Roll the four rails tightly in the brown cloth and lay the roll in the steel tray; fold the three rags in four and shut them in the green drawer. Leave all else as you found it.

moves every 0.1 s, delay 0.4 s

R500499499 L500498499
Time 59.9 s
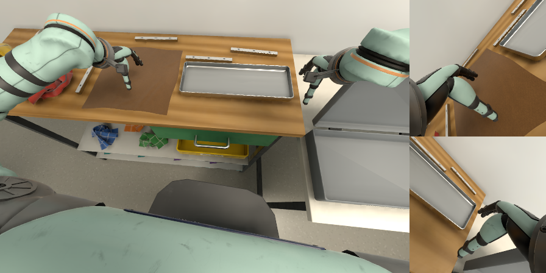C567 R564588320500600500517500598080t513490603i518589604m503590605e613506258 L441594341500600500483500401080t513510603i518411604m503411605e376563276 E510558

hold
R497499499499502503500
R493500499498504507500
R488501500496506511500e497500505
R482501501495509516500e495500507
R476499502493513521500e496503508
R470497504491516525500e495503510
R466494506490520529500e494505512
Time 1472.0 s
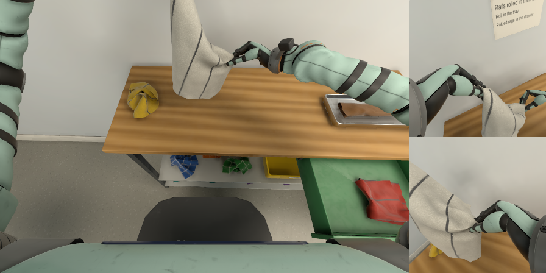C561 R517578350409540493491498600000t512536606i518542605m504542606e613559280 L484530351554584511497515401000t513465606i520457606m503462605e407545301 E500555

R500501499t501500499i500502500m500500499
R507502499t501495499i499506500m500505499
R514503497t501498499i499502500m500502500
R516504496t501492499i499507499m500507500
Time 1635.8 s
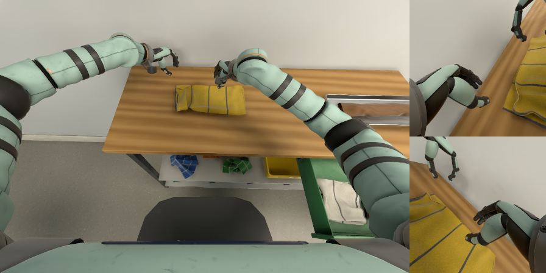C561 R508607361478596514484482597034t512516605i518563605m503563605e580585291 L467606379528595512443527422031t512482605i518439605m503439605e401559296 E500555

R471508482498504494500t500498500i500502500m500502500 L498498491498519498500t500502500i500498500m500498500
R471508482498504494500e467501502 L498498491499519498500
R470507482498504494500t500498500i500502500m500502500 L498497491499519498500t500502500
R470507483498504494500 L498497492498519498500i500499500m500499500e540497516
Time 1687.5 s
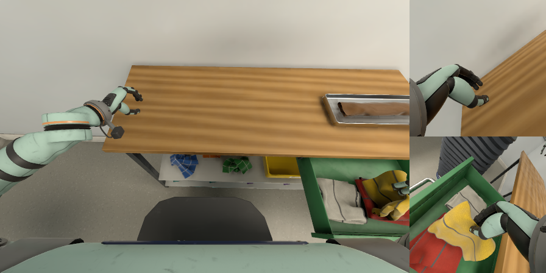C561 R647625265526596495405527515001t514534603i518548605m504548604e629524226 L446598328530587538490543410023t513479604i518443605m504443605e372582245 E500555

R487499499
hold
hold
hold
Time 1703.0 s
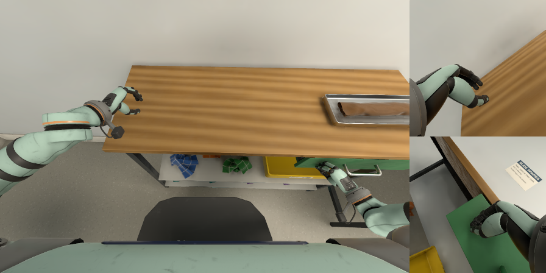C561 R607647291488574566458436565000t513536604i518543605m504540603e630558248 L446598328530587539490543410023t513479604i518443605m504443605e372582245 E500555

R500499503
R500499505
hold
hold
hold
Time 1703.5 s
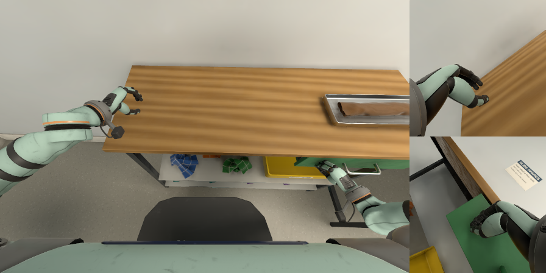C561 R607647292488574566458436565000t513536604i518543605m504540603e630558248 L446598328530587539490543410023t513479604i518443605m504443605e372582245 E500555

R500498493
R500497483500500500500
R499497477
R499496475
R500492475498499499500t501500500i499500500m500503501
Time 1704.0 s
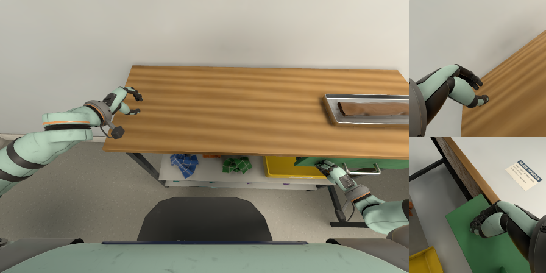C561 R607647293488574566458436564000t513535604i518543605m504538602e630558249 L446598328530587539490543410023t513479604i518443605m504443605e373582245 E500555

R501489476496499499500t500498500i500502500m500504501
R502488477496499499500t500490501i500509500m500510501
R502488477496499499500t500496501i500503500m500503500e502485493
R502488477496499499500t500492500i500507500m500507500
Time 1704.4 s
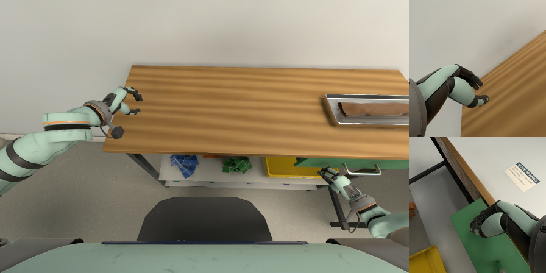C561 R607646284488574566458436565000t513536604i518543605m503542604e631557244 L446598328530587538490543410023t513479604i518443605m504443605e372582245 E500555

R501488478496499499500t500497500i500502500m500502500
R502488483496499499500t500492500i500508500m500508500
R502488489496498499500t500498500i500502500m500502500
R501488492497498500500t500493500i500507500m500506500
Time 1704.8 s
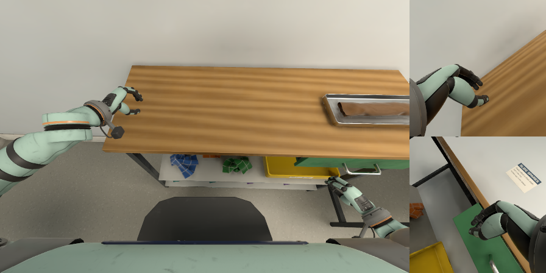C561 R608642274489579561456441568007t513530604i518549605m503549605e632550240 L446598328530587538490543410023t513479604i518443605m504443605e372582245 E500555

R501488492497499500500t500498500i500502500m500502500
R501488492496499499500t500493500i500507500m500507500
R501487492496499499500t500498500i500502500m500502500
R502487491497499500500t500493500i500507500m500507500
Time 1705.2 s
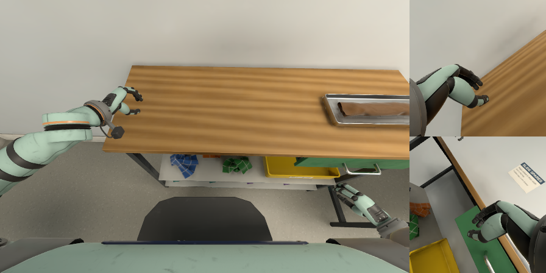C561 R609637266489583555454446571018t512524604i518554605m503555605e633542237 L446598328530587539490543410023t513479604i518443605m504443605e372582245 E500555

R502489492497499500500t500489500i500510500m500510500
R501493495t500484500i500515500m500515500
hold
hold
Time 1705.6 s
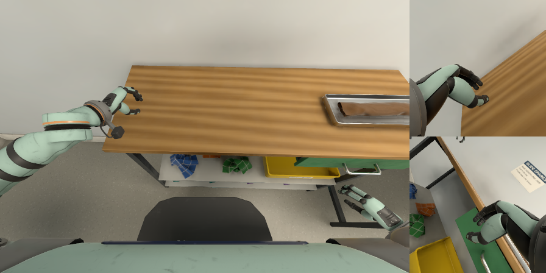C561 R610632262489586550453451573028t512519604i518560605m503560605e632533232 L446598328530587539490543410023t513479604i518443605m504443605e372582245 E500555

hold
hold
hold
hold
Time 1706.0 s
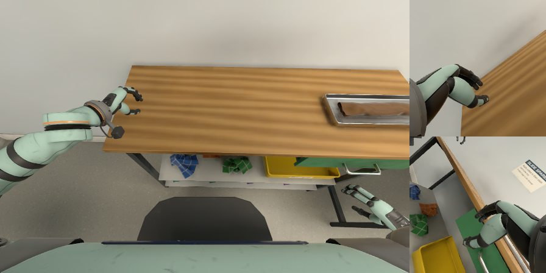C561 R610630261489587548452453574055t512506605i518573605m503573605e631531231 L446598328530587538490543410023t513479604i518443605m504443605e372582245 E500555

hold
hold
hold
hold
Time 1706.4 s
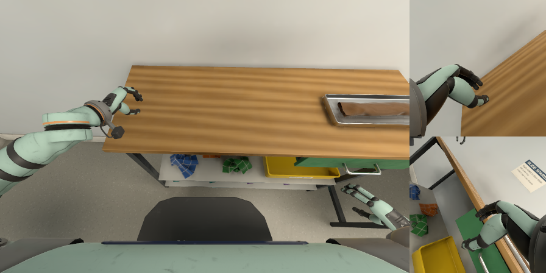C561 R610630261489587548452453574060t512503604i518575605m503575605e631531231 L446598328530587538490543410023t513479604i518443605m504443605e372582245 E500555

hold
hold
hold
hold
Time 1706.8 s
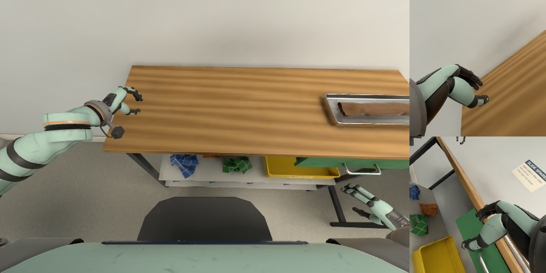C561 R610630261489587548452453574060t512503604i518575605m503575605e631531231 L446598328530587538490543410023t513479604i518443605m504443605e372582245 E500555

done
